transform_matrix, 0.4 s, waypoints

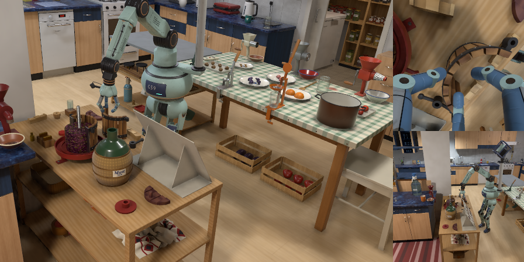R 522 -55 169, -4 -12 -99, -96 28 0, 43, tips 0 -29 146, 26 15 146, -26 15 147. Base. Camera 2097 1109 1021, -83 -34 -44, -41 91 8
matrix: -0.274 -0.961 -0.036 0.522 -0.954 0.276 -0.116 -0.055 0.121 0.002 -0.993 0.169; gripper: 0.043; thumb: 0.000 -0.029 0.146; index: 0.026 0.015 0.146; middle: -0.026 0.015 0.147
base: 0.000 0.000 0.000

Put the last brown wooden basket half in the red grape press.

matrix: -0.276 -0.961 -0.030 0.522 -0.953 0.277 -0.123 -0.053 0.127 -0.005 -0.992 0.126; index: 0.025 0.015 0.146; middle: -0.025 0.014 0.147
